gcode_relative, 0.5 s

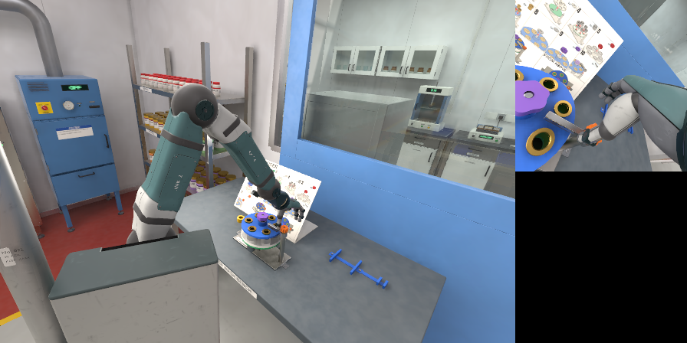R 231 -466 174, 3 -9 -100, 31 -94 10, 80, tips 20 -2 124, 22 93 126, 4 93 125. Base. Camera -458 -56 729, 85 -33 -40, -34 -94 5

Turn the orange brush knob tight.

G91 G1 X5.7 Y-10.5 Z-0.4 A0.0 B-0.1 C0.3 S60.3
M100 (thumb) -5.4 2.0 -0.1
